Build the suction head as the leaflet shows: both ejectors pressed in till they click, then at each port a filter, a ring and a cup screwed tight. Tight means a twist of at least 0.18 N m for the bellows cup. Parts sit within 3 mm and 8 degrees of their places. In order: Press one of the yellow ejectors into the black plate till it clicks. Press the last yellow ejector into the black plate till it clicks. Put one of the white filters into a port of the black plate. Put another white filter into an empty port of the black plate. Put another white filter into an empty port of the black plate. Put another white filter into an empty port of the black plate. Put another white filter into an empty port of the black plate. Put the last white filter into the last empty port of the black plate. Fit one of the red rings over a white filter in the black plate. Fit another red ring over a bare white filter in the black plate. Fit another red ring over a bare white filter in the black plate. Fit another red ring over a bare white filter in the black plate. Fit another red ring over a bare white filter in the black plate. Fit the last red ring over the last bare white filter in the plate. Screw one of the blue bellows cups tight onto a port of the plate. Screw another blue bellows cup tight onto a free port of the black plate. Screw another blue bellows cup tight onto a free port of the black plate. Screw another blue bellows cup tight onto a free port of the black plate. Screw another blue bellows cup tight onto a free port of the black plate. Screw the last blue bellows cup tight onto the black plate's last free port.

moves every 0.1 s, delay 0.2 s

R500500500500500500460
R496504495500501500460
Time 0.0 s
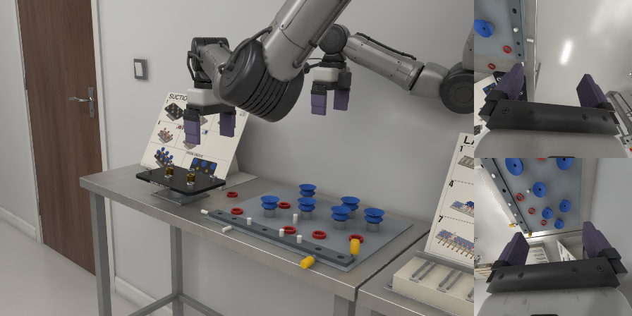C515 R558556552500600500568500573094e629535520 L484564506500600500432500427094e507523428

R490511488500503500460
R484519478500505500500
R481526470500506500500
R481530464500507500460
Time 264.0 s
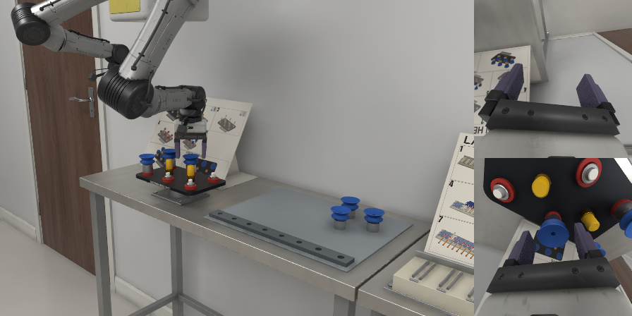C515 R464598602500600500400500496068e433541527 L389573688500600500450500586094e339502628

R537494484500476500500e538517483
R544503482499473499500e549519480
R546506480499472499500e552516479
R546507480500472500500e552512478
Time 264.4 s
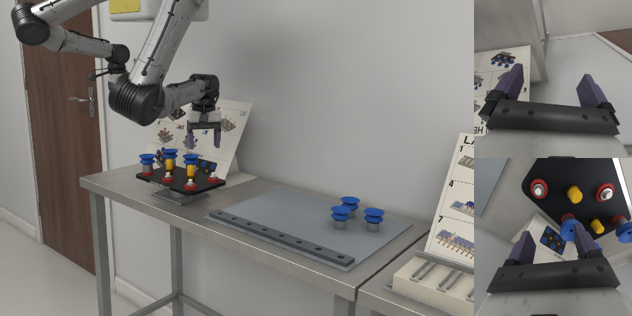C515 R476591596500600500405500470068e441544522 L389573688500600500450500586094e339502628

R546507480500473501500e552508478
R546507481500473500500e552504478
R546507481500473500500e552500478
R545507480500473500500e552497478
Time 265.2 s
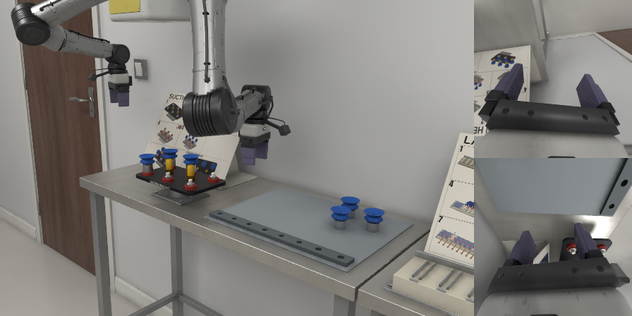C515 R514597579500600500456500410068e484548503 L389573688500600500450500586094e339502628

R545507480500473500500
R545506480500473500500
R545506480500473500500
R545507480500473500500
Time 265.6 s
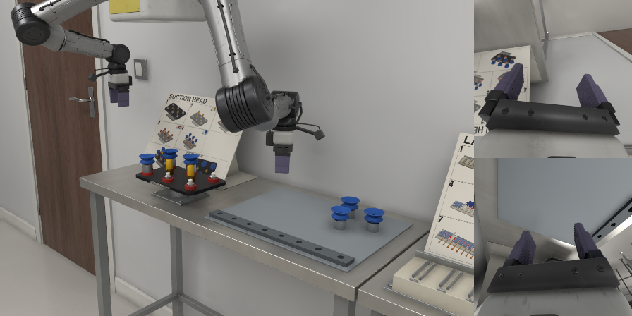C515 R533600570500600500494500400068e502542495 L389573688500600500450500586094e339502628

R545507481500473500500
R545507481500473500500
R545506481500473500500
R544506481500473500500
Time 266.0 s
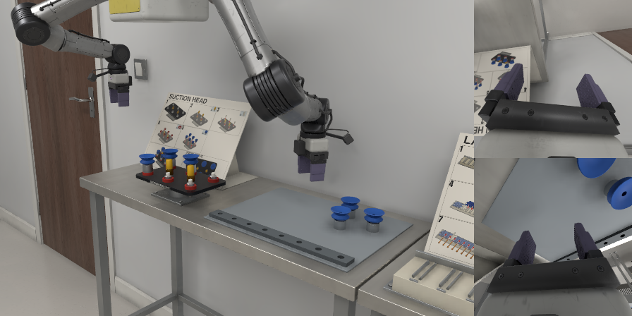C515 R552603562500600500533500406068e517535491 L389573688500600500450500586094e339502628

R541506482500475500500
R533505486500480500500
R524503490500486500500
R514502494500491499500
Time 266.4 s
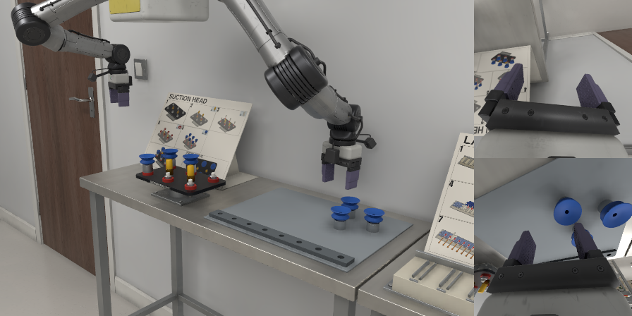C515 R570606553500600500565500424068e528528490 L389573688500600500450500586094e339502628

R507501496500495499500
hold
R501500500
hold
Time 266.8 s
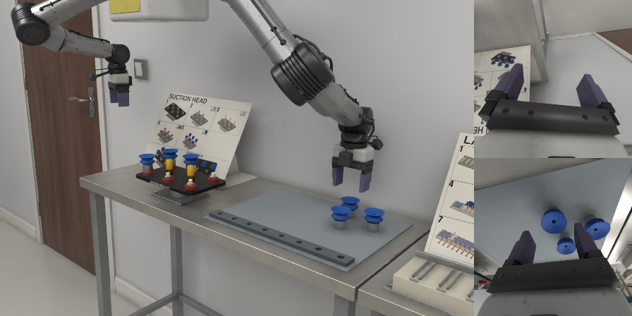C515 R575606551500600500574500433068e531526491 L389573688500600500450500586094e339502628

hold
R500510500
R501521500
R500526500
R500525500
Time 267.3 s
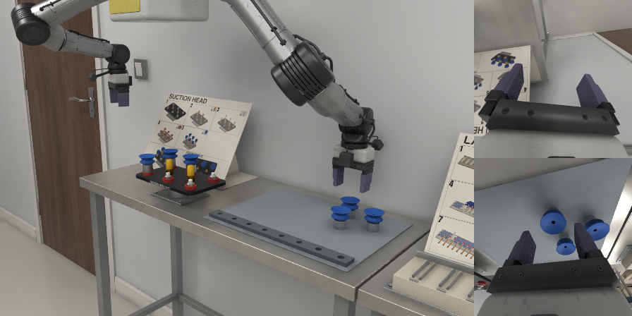C515 R576608551500600500574500433068e531527492 L389573688500600500450500586094e339502628

R500521499
R499516500500500500460
R500510500500500500460
R500506500500500500460
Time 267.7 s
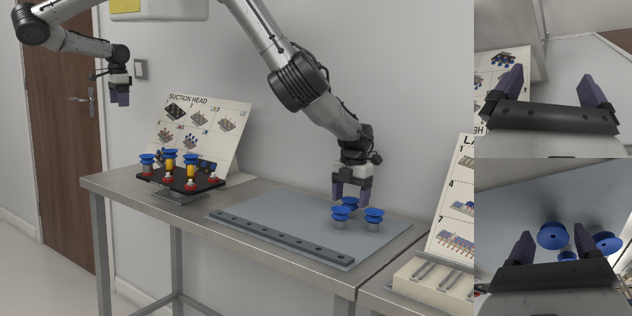C515 R576618551500600500574500433068e530531497 L389573688500600500450500586094e339502628

R500502500500500500460
R500500500500500500460
R500500500500500500460
R500500500500500500490
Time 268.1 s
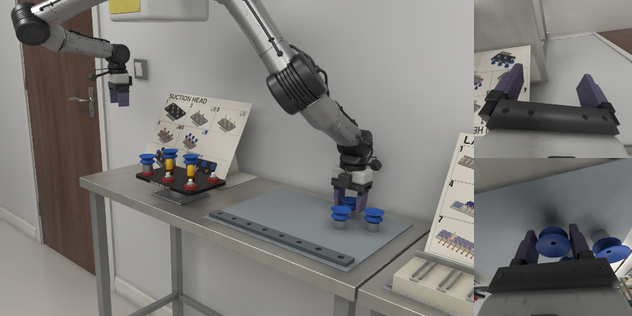C515 R576621551500600500574500433051e529532499 L389573688500600500450500586094e339502628

R500500500500500500490
R500500500500500500490
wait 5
R495489501500496500500
R487480503500491500500
R474480505500480500500
R461486509500469500500
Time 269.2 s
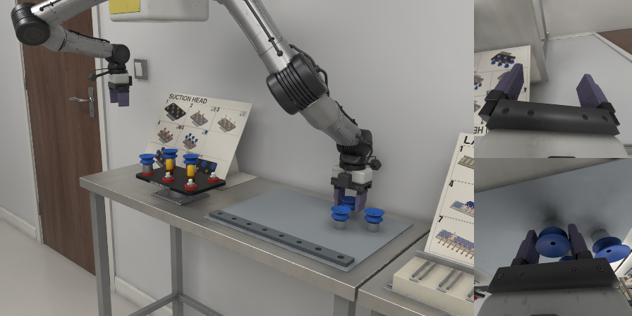C515 R575620551500600500575500434050e529531498 L389573688500600500450500586094e339502628

R453489512500464500500
R452489512500463501500e501491489
R453489511500463501500
R453489512500463500500
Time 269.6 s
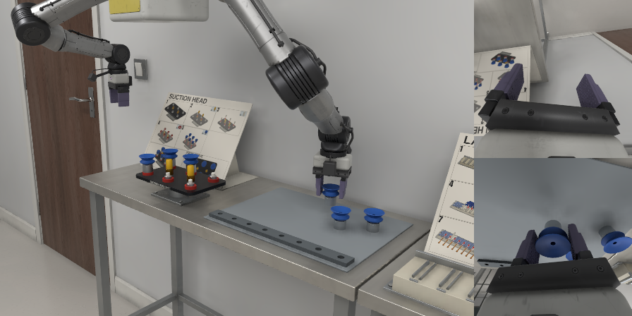C515 R560613555501600500595499468050e528528490 L389573688500600500450500586094e339502628

R452489512500463500490
R452489512500463501490
R454489511500463501490
R453489512500464500500
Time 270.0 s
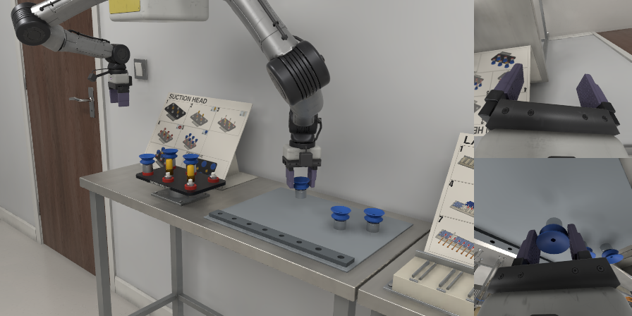C515 R540608560501600500598499522048e528525488 L389573688500600500450500586094e339502629

R452489512500464500500
R452489512500463500500
R453489511500463500500
R453489511499463500500
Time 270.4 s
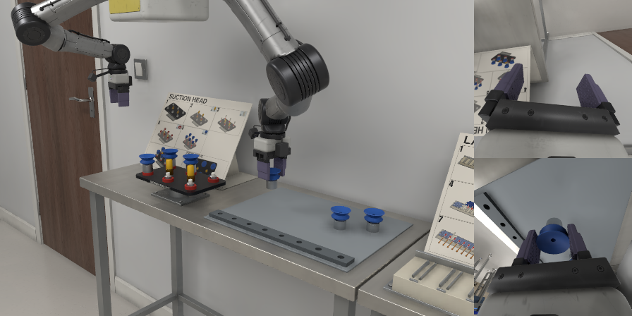C515 R520603565500600500572500569048e528527490 L389573688500600500450500586094e339502628

R452489512499463500500
R453489512500464501500
R453489511500464501500
R453489511500463500500
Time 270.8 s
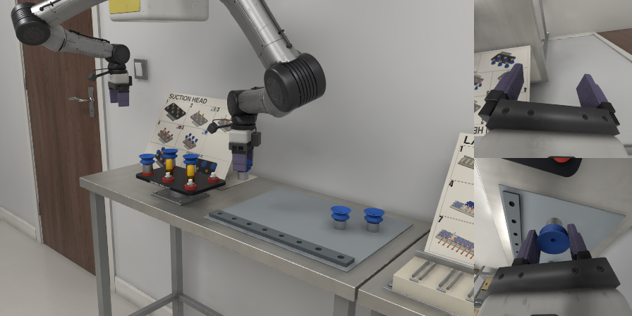C515 R500598571501600500525500597048e528532496 L389573688500600500450500586094e339502628

R452489512500463500500
R452489512500464500500
R453489512500464500500
R453489512500464501500
